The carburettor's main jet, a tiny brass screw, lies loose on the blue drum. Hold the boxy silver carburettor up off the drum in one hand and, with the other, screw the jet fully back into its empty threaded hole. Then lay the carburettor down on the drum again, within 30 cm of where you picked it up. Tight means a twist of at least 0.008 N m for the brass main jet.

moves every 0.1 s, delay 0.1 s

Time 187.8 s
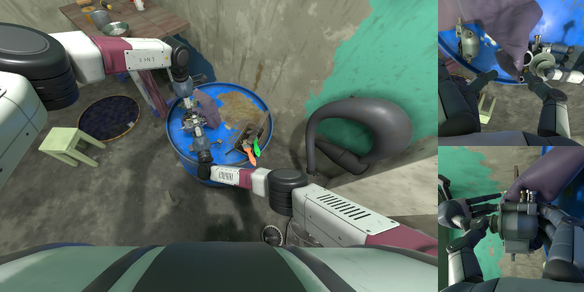C562 R468642354472484595496599515079t500451645i523549646m500548646r477548646e540602269 L459628367497600504546505411045t500532645i523397629m500469646r477400632e419540303

L491500491501451498500
L493500489501451498500
Ri500479499 L494500488500452498500
L497500486500452498500
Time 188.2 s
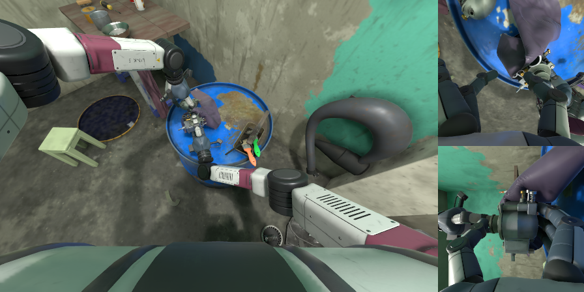C562 R468642354472484595496599515079t500451645i523549646m500548646r477548646e540602269 L455628363498600504593503464045t500532645i523397629m500469646r477400632e413537302

L499500486500452499500e494489499
L502500487501452499500
L504500488501451498500
L506500488501451498500
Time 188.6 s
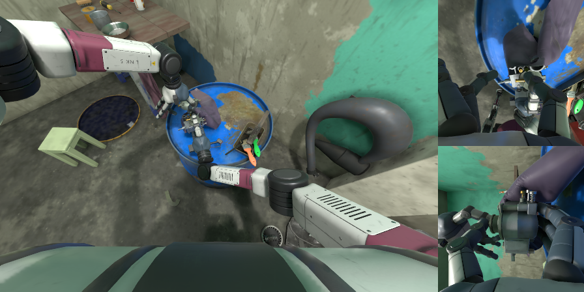C562 R468642353472484595496599515079t500451645i523549646m500548646r477548646e540602269 L455628357498600503594501534044t500532645i523397629m500469646r477400632e410533302

Rr500481499 L508500489500453498500
L506500493500468499500
L502500497500487500500
hold
